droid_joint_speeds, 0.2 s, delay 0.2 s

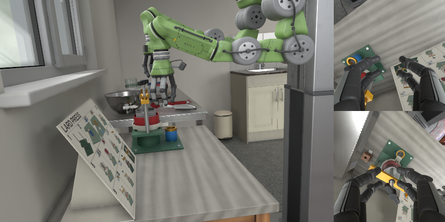R joints -15 17 87 14 110 159 -8, 560 -71 324, 1 0 -100, -68 74 -1, 33, tips 19 -25 147, 18 24 146, -18 25 147, -18 -25 146. L joints 0 -14 95 34 117 152 5, 506 198 242, 1 -1 -100, 37 93 -1, 41, tips 19 29 147, 18 -28 147, -18 -28 147, -18 28 147. Torso joints 747. Base. Camera 445 1137 399, 6 -98 -21, -100 -4 -7

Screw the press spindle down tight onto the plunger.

[0.08, -1.42, 0.04, 1.43, -0.13, 0.15, -0.21, 0.53, 0.000, -0.017, 0.000, 0.000, 0.018, -0.004, 0.000, 0.022, 0.000, 0.000, -0.022, -0.004, 0.00, 0.01, -0.07, 0.10, -0.10, 0.11, -0.10, 0.53, 0.000, 0.000, 0.000, 0.000, 0.000, 0.000, 0.000, 0.000, 0.000, 0.000, 0.000, 0.000, -0.004, 0.000, 0.000, 0.00]
